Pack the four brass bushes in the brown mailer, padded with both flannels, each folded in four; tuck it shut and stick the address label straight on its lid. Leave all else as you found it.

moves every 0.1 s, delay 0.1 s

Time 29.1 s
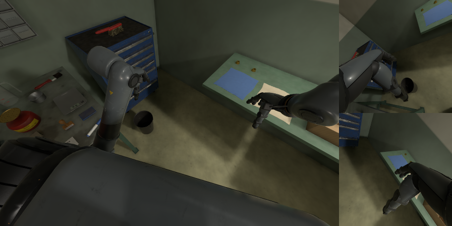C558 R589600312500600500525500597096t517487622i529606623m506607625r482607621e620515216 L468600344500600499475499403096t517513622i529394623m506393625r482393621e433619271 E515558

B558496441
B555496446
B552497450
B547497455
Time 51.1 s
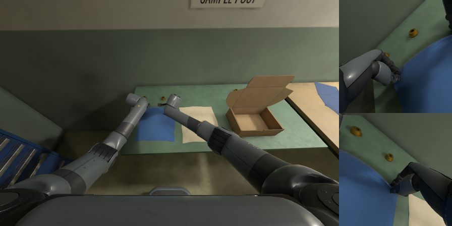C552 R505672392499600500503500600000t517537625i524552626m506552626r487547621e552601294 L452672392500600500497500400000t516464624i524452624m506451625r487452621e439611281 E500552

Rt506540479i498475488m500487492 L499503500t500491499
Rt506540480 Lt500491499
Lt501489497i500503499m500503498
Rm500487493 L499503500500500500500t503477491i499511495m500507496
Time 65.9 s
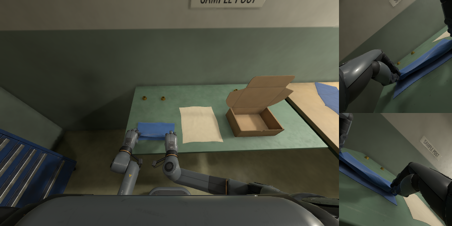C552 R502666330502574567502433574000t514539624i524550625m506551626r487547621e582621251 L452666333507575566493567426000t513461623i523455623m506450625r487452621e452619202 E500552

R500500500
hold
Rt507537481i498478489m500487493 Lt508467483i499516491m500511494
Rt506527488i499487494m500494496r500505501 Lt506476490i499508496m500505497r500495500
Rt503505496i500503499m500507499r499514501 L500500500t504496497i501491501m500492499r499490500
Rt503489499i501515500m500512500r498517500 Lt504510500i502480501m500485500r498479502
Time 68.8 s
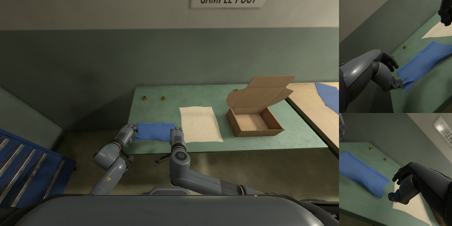C552 R510651321501594534503466594036t517521623i526573624m506573625r485574620e591619243 L450651324506593536483536408036t517479623i526427625m506427624r485427621e413609202 E500552

R507487504492501500500 L499486504491503502500
R506488503493500500500 L499488503493503501500
R504493501496500500500 L500492502496502501500
hold
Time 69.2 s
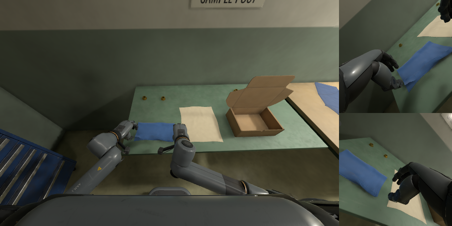C552 R513645322501598522503478597036t517521623i526573624m506573625r485574620e590618245 L450645325505597522478522405036t517479623i526427625m506427624r485427621e401605212 E500552

R500500500500500500500
R500500500
R501500501 L500501500499499500500
R506499503499500500500e506497503 L500504503498498500500
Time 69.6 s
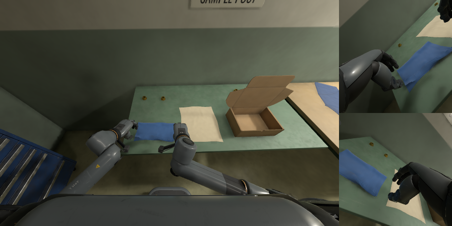C552 R513645322501598521503479598036t517521623i526573624m506573625r485574620e590618245 L450644325505598521477521405036t517479623i526427625m506427624r485427621e399605214 E500552

R512498506498500500500 L502507505497498500500
R516497509498499500500 L503509506497497500500
R517496509497499500500 L502510507496497501500
R518496510497500500500 L502510508496497501500
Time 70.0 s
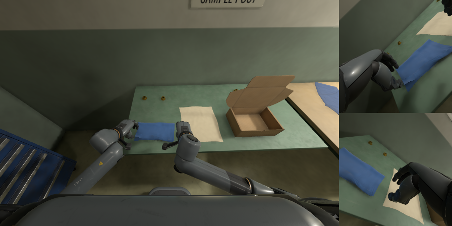C552 R518644324501598519502481598036t517521623i526573624m506573625r485574620e594617246 L450647327504598517481517403036t517479623i526427625m506427624r485427621e401607217 E500552

R520496511497500500500 L502511508495496501500
R522496512497499500500 L503513509494495501500
R523495513497499500500 L504514510494495501500
R525495513496499500500e516488504 L504514510495495501500
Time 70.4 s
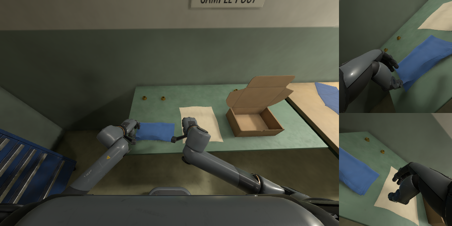C552 R526642329501599514502486599036t517521623i526573624m506573625r485574620e599613246 L451652330502600509486509401036t517479623i526427625m506427624r485427621e404611223 E500552

R525495514496499500500e516487504 L503515509495495501500
R524495514496499500500e514488503 L502516507495496500500
R524495513496499500500e512489503 L501516505496498500500
R523495512497500500500e512489503 L500515503
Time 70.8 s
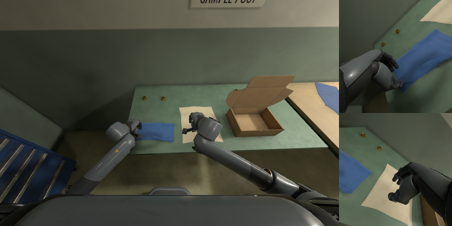C552 R537640334500600508500492600036t517521623i526573624m506573625r485574620e605608248 L452659334501600501493501400036t517479623i526427625m506427624r485427621e408615230 E500552

R521496511497500500500 L500514501500499500500
R519497510497499500500 L501513501
R517497509498499500500 L501512500
R515497508498500500500 L500511500
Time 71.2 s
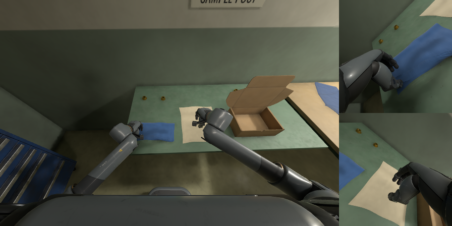C552 R546638339500600503499497600036t517521623i526573624m506573625r485574620e610604249 L453666335501600500495500400036t517479623i526427625m506427624r485427621e410616231 E500552

R514497507498500500500 L500510500
R508498505
hold
L500500499
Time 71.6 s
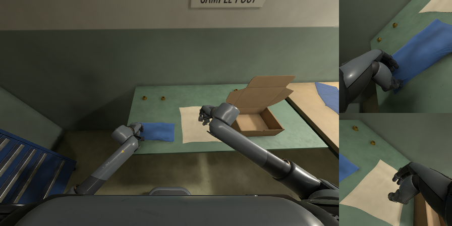C552 R552637342499600500499500600036t517521623i526573624m506573625r485574620e612601250 L453670335501600500495500400036t517479623i526427625m506427624r485427621e411617230 E500552

hold
hold
L499500497
L499500493
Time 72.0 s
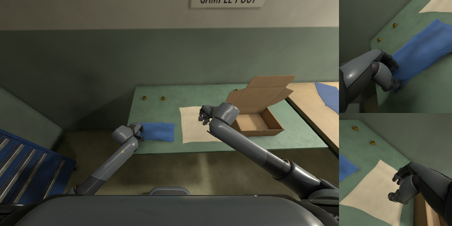C552 R552637342499600500499500600036t517521623i526573624m506573625r485574620e612601250 L453670335501600500495500400036t517479623i526427625m506427624r485427621e411617230 E500552

L499500490
L499500489
L499500489
L499500488e495496491
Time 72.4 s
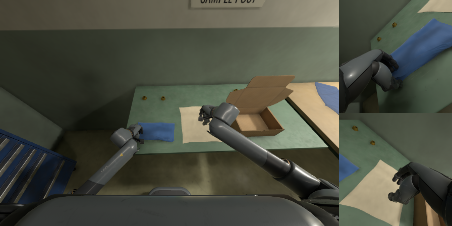C552 R552637342499600500499500600036t517521623i526573624m506573625r485574620e612601250 L452670331501600500495500400036t517479623i526427625m506427624r485427621e410616227 E500552

L499500487
L499500485
L499500484
L499499485
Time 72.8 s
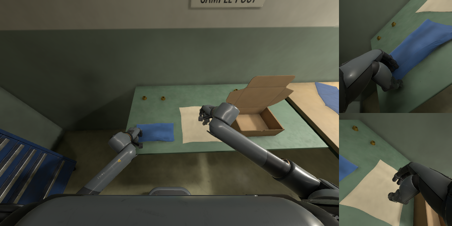C552 R552637342499600500499500600036t517521623i526573624m506573625r485574620e612601250 L452669325501600500495500400036t517479623i526427625m506427624r485427621e409614221 E500552

L500495487
L500491489
L501488493
L501486497
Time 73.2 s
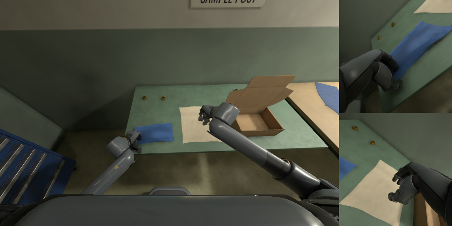C552 R552637342499600500499500600036t517521623i526573624m506573625r485574620e612601250 L452667319501600500495500400036t517479623i526427625m506427624r485427621e408612216 E500552

L501487499
L501488499
L501488499
L501489499
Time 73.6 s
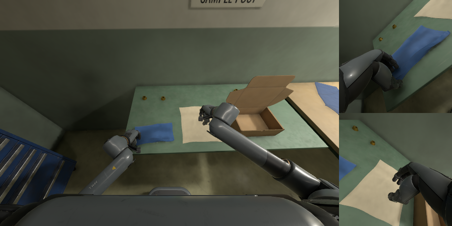C552 R552637342499600500499500600036t517521623i526573624m506573625r485574620e612601250 L452662318501600500495500400036t517479623i526427625m506427624r485427621e407612215 E500552

L501490499
L501492499
L501495499
hold
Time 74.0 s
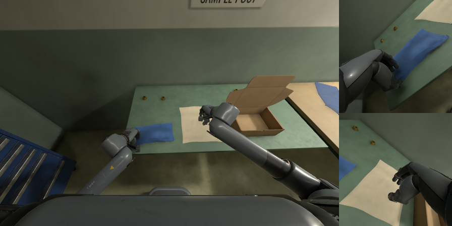C552 R552637342499600500499500600036t517521623i526573624m506573625r485574620e612601250 L453657318501600500495500400036t517479623i526427625m506427624r485427621e407611215 E500552

L500500500
hold
Lt500497500i500502500m500502500r500502500
L499502504t500495500i499508500m500508500r501508500
L498503508500499500500i499510500m500510500r501510500
L498504511500498500500t500496500i500505500m500505500r500505500
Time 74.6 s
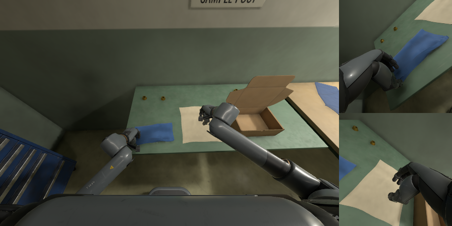C552 R552637342499600500499500600036t517521623i526573624m506573625r485574620e612601250 L453657318501600500495500400032t517477623i526429625m506429624r485429621e407611216 E500552

L498505513500498500500t500497500i500504500m500504500r500504500
L498506514500498501500t500497500
L497506515500498501500t500497500
L497508515500497500500t500501500
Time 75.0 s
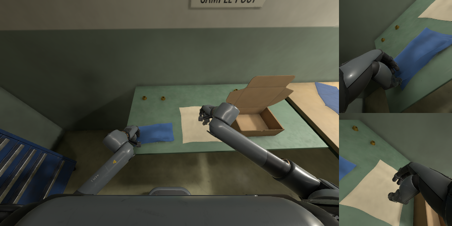C552 R552637342499600500499500600036t517521623i526573624m506573625r485574620e612601250 L452659324500600500498500400020t517473623i525436625m506436625r486436621e408614221 E500552

L498510513t500496499i500503499m500501499
L499511509500499500500t500499500i500501500m500499500
L499512506t500498500i500501500m500501500
L499512503t500495499i500503499m500502500
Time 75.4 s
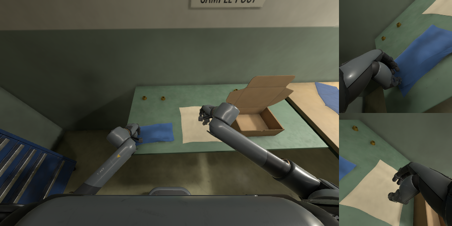C552 R552637342499600500499500600036t517521623i526573624m506573625r485574620e612601250 L451664329500600499501499400016t517470623i525438624m506438624r486437621e410616225 E500552

L500510501t501489497i500506498m500503499
L500505500t500500501i500498500m500499500
hold
L500500500t499506502
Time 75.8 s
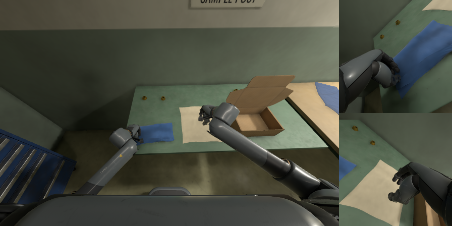C552 R552637342499600500499500600036t517521623i526573624m506573625r485574620e612601250 L450668330500600499501499400007t518464622i525442623m506439624r486437621e411616226 E500552

hold
hold
L500502500
L500504500
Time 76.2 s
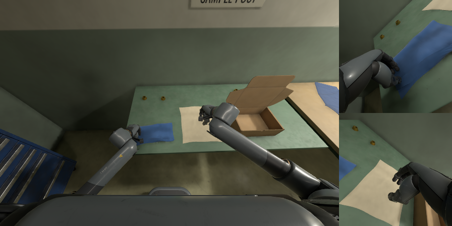C552 R552637342499600500499500600036t517521623i526573624m506573625r485574620e612601250 L450668330500600499501499400016t517469624i525437624m506437624r486437621e411616225 E500552

L500505500
L500505500
L500505500
L500504500
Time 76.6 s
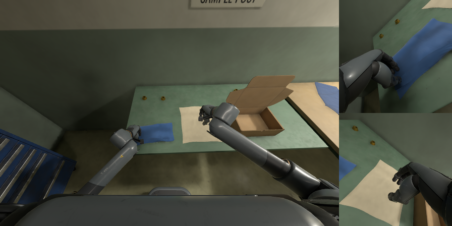C552 R552637342499600500499500600036t517521623i526573624m506573625r485574620e612601250 L450670330500600499501499400016t517470624i525437624m506437624r486437621e412617225 E500552

L500504500
L500505500
L500500500
hold
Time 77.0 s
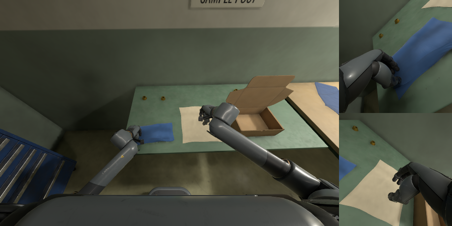C552 R552637342499600500499500600036t517521623i526573624m506573625r485574620e612601250 L451671331500600500501500400016t516470624i525437624m506437624r486437621e412617226 E500552

hold
hold
hold
hold
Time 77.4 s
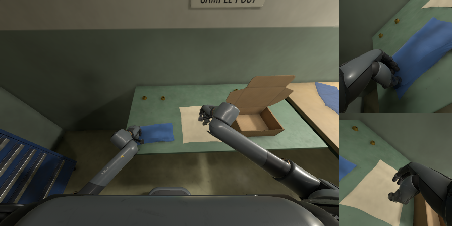C552 R552637342499600500499500600036t517521623i526573624m506573625r485574620e612601250 L451671330500600499501499400016t516470624i525437624m506437624r486437621e412617226 E500552

Lt501502500i500498500m500498500r500498500
Lt501508500i501493501m500492501r499492500
L500501500t501516499i501487500m500487500r499487500
Lt501523499i502484500m500485500r499486500
Lt500528498i502483500m500481500r499487501
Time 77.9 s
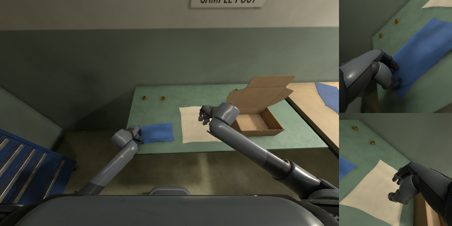C552 R552637342499600500499500600036t517521623i526573624m506573625r485574620e612601250 L450671330500600499501499400028t517475623i526431625m506431625r485430621e412617225 E500552

Lt500530497i502482500m500477499r499484501
Lt500530496i502483500m500475499r498483500
L500501500t500514499m500479498r499486499
Lt499497502m500487498
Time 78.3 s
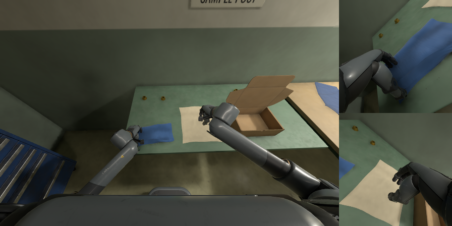C552 R552637342499600500499500600036t517521623i526573624m506573625r485574620e612601250 L451671330500600499501499400087t518510621i528408625m506405624r484411622e412617225 E500552

Lt499489503m500494499
L500501500t499490502m500504501
Lt500495501m500509502
L500501500m500509502
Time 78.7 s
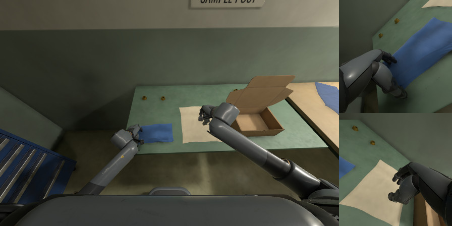C552 R552637342499600500499500600036t517521623i526573624m506573625r485574620e612601250 L451671330500600500501500400091t517506623i528403625m506393623r483403621e412617225 E500552

Lm500507501
Lm500506501
hold
Lm500504501
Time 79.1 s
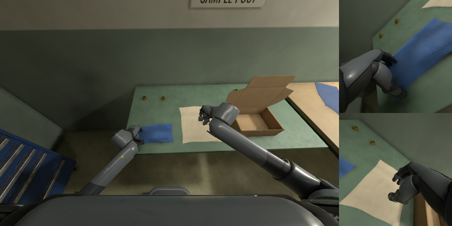C552 R552637342499600500499500600036t517521623i526573624m506573625r485574620e612601250 L451671331500600500500500400086t517504623i528403625m506401624r483403621e412617225 E500552

hold
Lt500498500i500502500m500504500r500502500
Lt500492500i499507500m500508500r501507500
L500500499t500488500i499512500m500512500r501512500
L500498499t500488500i499512500m500512500r501512500
L499497500t500488500i499512500m500512500r501512500
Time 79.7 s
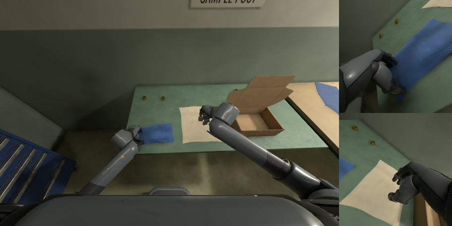C552 R552637342499600500499500600036t517521623i526573624m506573625r485574620e612601250 L451671330500600500501500400067t517495624i527412625m506411625r484412621e412617225 E500552

L499496500t500489500i499512500m500512500r501512500
L500496500t500489500i499512500m500512500r501512500
L500496500500499500500t500491500i499512500m500512500r501512500
L500495501t500491500i499512500m500512500r501512500
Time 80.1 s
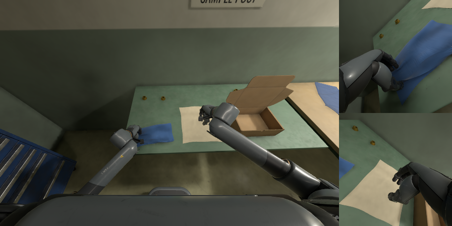C552 R552637342499600500499500600036t517521623i526573624m506573625r485574620e612601250 L450670330500600499501499400040t517482624i526427625m506426625r485427621e412617225 E500552

L500495501t500491500i499506500m500505500r500505500
L500495501t500491500i500505500m500505500r500505500
L500495501t501492498i499507498m500504499r501507500
L500496502t502480494i499515496m500509498r501508500
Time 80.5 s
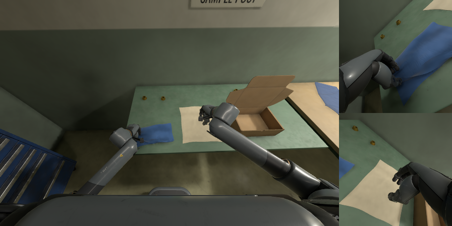C552 R552637342499600500499500600036t517521623i526573624m506573625r485574620e612601250 L450667331500600500502500400020t517472624i525436625m506435625r486435621e412617226 E500552

L500496503499500500500t503475490i499518494m500510497r501507500
L500496504498500500500t499506502i500495502m500499501r500499500
L500498503t498511504i501490503r500495500
hold
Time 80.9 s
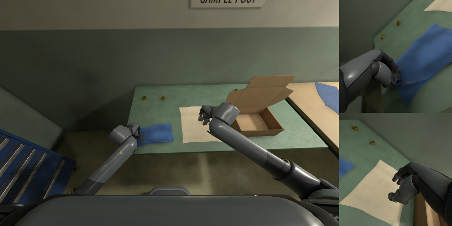C552 R552637342499600500499500600036t517521623i526573624m506573625r485574620e612601250 L450666332500600498501498400003t518462621i524443623m506441623r486441621e411617228 E500552

hold
hold
Lt500501500
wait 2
L500501500
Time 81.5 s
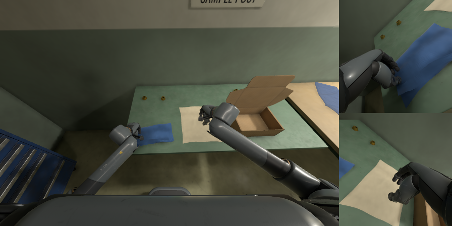C552 R552637342499600500499500600036t517521623i526573624m506573625r485574620e612601250 L450666332500600498502498400016t516469623i525437625m506437625r486437621e411617228 E500552

L500503501
L500504502
L500505502
L499505502
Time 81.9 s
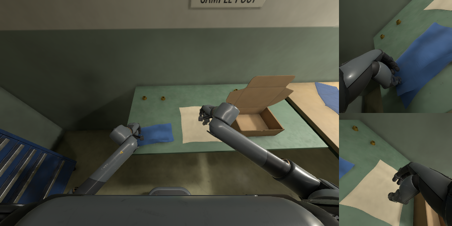C552 R552637342499600500499500600036t517521623i526573624m506573625r485574620e612601250 L450667333500600498502498400016t516469623i525437625m506437625r486437621e412617228 E500552

L499504502
L500504502
L500504502
L500504502
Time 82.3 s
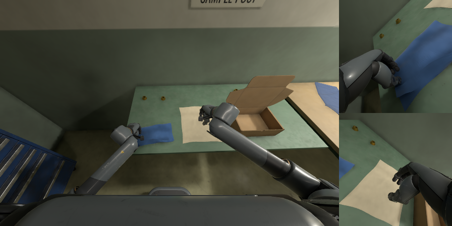C552 R552637342499600500499500600036t517521623i526573624m506573625r485574620e612601250 L450669334500600498501498400016t516469623i525437625m506437625r486437621e412617229 E500552

L500504502
L499505502
L499505501
L500505501
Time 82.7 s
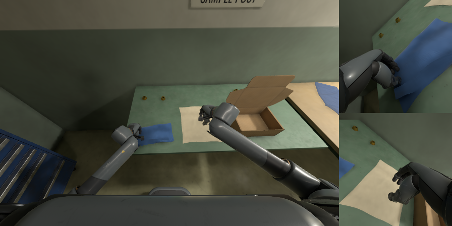C552 R552637342499600500499500600036t517521623i526573624m506573625r485574620e612601250 L450671335500600498501498400015t516469623i525438625m506438625r486437621e413618230 E500552

L500500499m500499500
Li500498500
hold
hold
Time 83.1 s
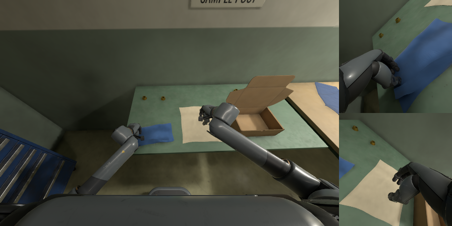C552 R552637342499600500499500600036t517521623i526573624m506573625r485574620e612601250 L450671334500600498501498400016t516470623i525437624m506437624r486437621e413618229 E500552

hold
hold
L500500499t500504500i500495500m500494500r500495500
L500500497499500500500m500493500
L500500495t500505500i500495500m500492500r500495500
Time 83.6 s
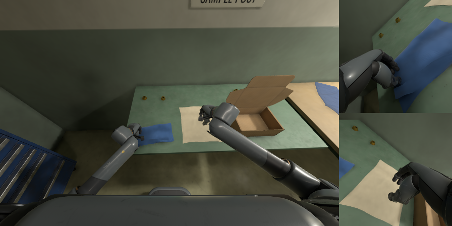C552 R552637342499600500499500600036t517521623i526573624m506573625r485574620e612601250 L450671334500600498501498400018t516470623i525436624m506436624r486436621e413618229 E500552

L500500495499500500500t500506500i501493500m500491500r499494500
L500500495m500492500
L499501495t500508500i501490500m500490500r499493500
L499501495t500505500i501493500m500493500r500496500
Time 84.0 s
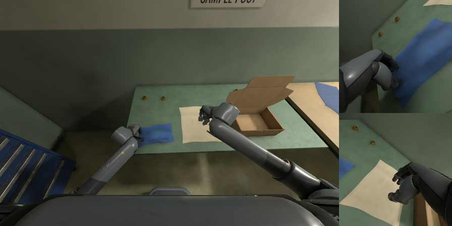C552 R552637342499600500499500600036t517521623i526573624m506573625r485574620e612601250 L450671332500600496502496400033t516477623i526428624m506426624r485429621e412617228 E500552

L500500495t501512500i501489500m500489500r499492500
L500500495t501507501i501493501m500494501r500496500
L500501495t500509500i501489500m500490500r499491500
L500501495i501493500m500494500r500495500
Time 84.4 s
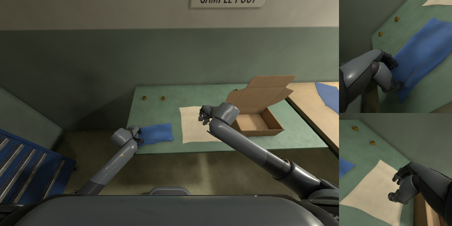C552 R552637342499600500499500600036t517521623i526573624m506573625r485574620e612601250 L450671330500600497502497400052t517486623i527418624m506416624r485421621e412617226 E500552

L500500495t500511500i501489499m500490500r499491500
L500500495t500508500i501494500m500494501r500495500
L500501495t500514500i500495500m500490500r499491500
L500500495t500509499i500501500m500494500r500495500
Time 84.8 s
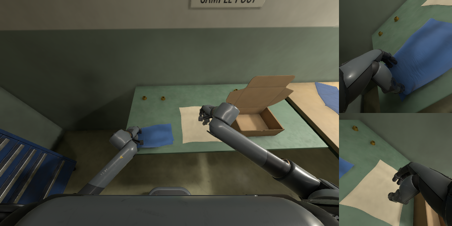C552 R552637342499600500499500600036t517521623i526573624m506573625r485574620e612601250 L450671328500600496502496400071t517494624i528407624m506407624r484413621e412617224 E500552

L500500495t500509499i500497500m500490499r499491500
L499500495t500503500i500496500
L500500495t500506500i501492500m500489499r499491499
L500500496t500502501i500496500m500495500r500496499
